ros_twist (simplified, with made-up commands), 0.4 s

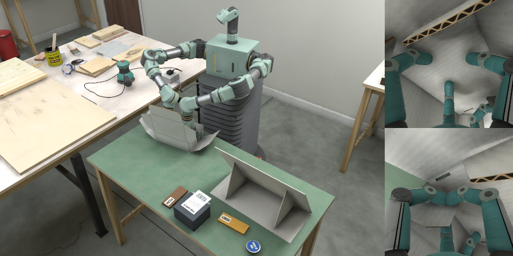R 579 -136 19, 31 -7 -95, -47 86 -22, 1, tips 0 -10 128, 5 0 128, -11 -1 138. L 540 -6 11, 6 -4 -100, 100 -3 6, 58, tips 0 37 139, 31 -18 138, -33 -18 140. Base. Camera 1722 836 1236, -65 -44 -62, -53 85 -4

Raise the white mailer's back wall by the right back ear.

right_twist: {linear: {x: 0.001, y: 0.000, z: -0.001}, angular: {x: 0.00, y: 0.00, z: 0.00}}
right_gripper: {position: 0.013}
right_thumb: {thumb_x: 0.000, thumb_y: 0.000, thumb_z: 0.000}
right_index: {index_x: 0.000, index_y: 0.000, index_z: 0.000}
right_middle: {middle_x: 0.000, middle_y: 0.000, middle_z: 0.000}
left_twist: {linear: {x: -0.010, y: -0.007, z: 0.041}, angular: {x: -0.01, y: 0.01, z: 0.08}}
left_gripper: {position: 0.066}
left_thumb: {thumb_x: 0.000, thumb_y: 0.005, thumb_z: 0.005}
left_index: {index_x: 0.009, index_y: -0.005, index_z: 0.005}
left_middle: {middle_x: -0.005, middle_y: -0.004, middle_z: 0.006}
cmd_vel: {linear: {x: 0.000, y: 0.000}, angular: {z: 0.000}}
